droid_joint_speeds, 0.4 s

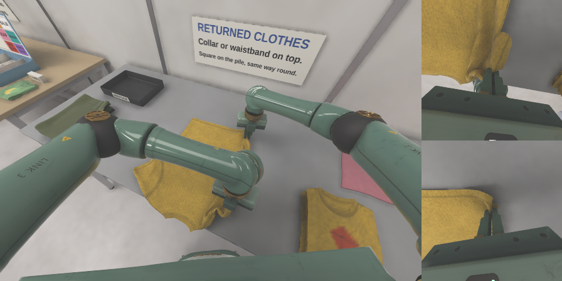R joints 74 23 -85 57 101 -90 75, 578 -201 37, 0 0 -100, -22 -97 0, 5. L joints 80 -3 -104 104 101 -97 112, 279 -79 84, -1 -1 -100, -48 -88 1, 3. Torso joints 357. Base. Head -4 52. Camera 134 -6 586, 61 -4 -79, -7 -100 0

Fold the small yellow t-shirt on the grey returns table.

[0.04, -0.10, -0.01, -0.11, 0.04, -0.03, 0.58, 0.94, 0.14, 0.26, 0.07, 0.23, 0.12, -0.03, -0.06, 0.99, -0.001, 0.000, 0.000, 0.000, 0.00, 0.00]
